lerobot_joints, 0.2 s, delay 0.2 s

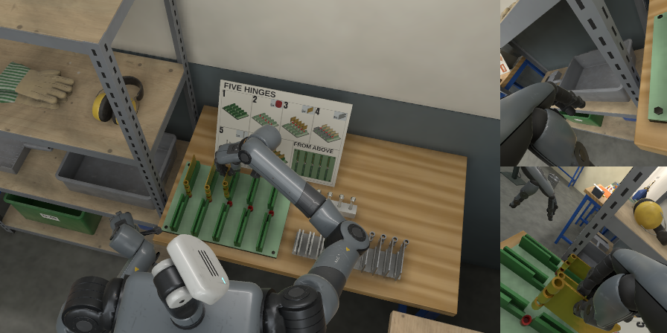R joints 49 34 -45 94 78 -67 -29, 575 14 159, -1 5 -100, 13 99 5, 0, tips 17 41 123, 24 55 124, 6 54 124, -13 42 56. L joints -26 26 -20 132 -18 -79 60, 386 295 55, 0 0 -100, -82 -57 0, 96, tips 17 13 122, 29 -106 123, 6 -107 125, -18 -107 121. Torso joints 785. Base. Camera -193 -179 1537, 50 8 -86, 11 -99 -3
{"right_j1.pos": 48.9, "right_j2.pos": 34.1, "right_j3.pos": -45.3, "right_j4.pos": 94.1, "right_j5.pos": 78.4, "right_j6.pos": -67.3, "right_j7.pos": -29.2, "right_grip.pos": 0, "right_thumb_x.pos": 16.7, "right_thumb_y.pos": 40.7, "right_thumb_z.pos": 122.8, "right_index_x.pos": 24.2, "right_index_y.pos": 54.7, "right_index_z.pos": 124.3, "right_middle_x.pos": 5.6, "right_middle_y.pos": 53.6, "right_middle_z.pos": 124.2, "right_ring_x.pos": -13.5, "right_ring_y.pos": 41.8, "right_ring_z.pos": 56.4, "left_j1.pos": -26.3, "left_j2.pos": 25.5, "left_j3.pos": -20.1, "left_j4.pos": 131.8, "left_j5.pos": -17.6, "left_j6.pos": -78.6, "left_j7.pos": 60.0, "left_grip.pos": 100, "left_thumb_x.pos": 16.9, "left_thumb_y.pos": 12.7, "left_thumb_z.pos": 122.0, "left_index_x.pos": 29.1, "left_index_y.pos": -106.0, "left_index_z.pos": 123.5, "left_middle_x.pos": 5.6, "left_middle_y.pos": -106.9, "left_middle_z.pos": 124.6, "left_ring_x.pos": -18.0, "left_ring_y.pos": -107.0, "left_ring_z.pos": 121.0, "t1.pos": 784.9, "forward.pos": 0.0, "left.pos": 0.0, "turn_left.pos": 0.0}

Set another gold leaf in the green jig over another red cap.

{"right_j1.pos": 49.4, "right_j2.pos": 33.4, "right_j3.pos": -45.6, "right_j4.pos": 93.2, "right_j5.pos": 78.1, "right_j6.pos": -67.0, "right_j7.pos": -29.4, "right_grip.pos": 0, "right_thumb_x.pos": 20.7, "right_thumb_y.pos": 66.4, "right_thumb_z.pos": 110.3, "right_index_x.pos": 23.2, "right_index_y.pos": 41.9, "right_index_z.pos": 118.8, "right_middle_x.pos": 5.6, "right_middle_y.pos": 40.2, "right_middle_z.pos": 116.5, "right_ring_x.pos": -13.3, "right_ring_y.pos": 41.9, "right_ring_z.pos": 56.4, "left_j1.pos": -26.4, "left_j2.pos": 25.5, "left_j3.pos": -20.1, "left_j4.pos": 131.9, "left_j5.pos": -17.5, "left_j6.pos": -78.5, "left_j7.pos": 60.0, "left_grip.pos": 100, "left_thumb_x.pos": 16.9, "left_thumb_y.pos": 12.6, "left_thumb_z.pos": 122.0, "left_index_x.pos": 29.1, "left_index_y.pos": -106.0, "left_index_z.pos": 123.5, "left_middle_x.pos": 5.6, "left_middle_y.pos": -106.9, "left_middle_z.pos": 124.6, "left_ring_x.pos": -18.0, "left_ring_y.pos": -107.0, "left_ring_z.pos": 121.0, "t1.pos": 784.9, "forward.pos": 0.0, "left.pos": 0.0, "turn_left.pos": 0.0}
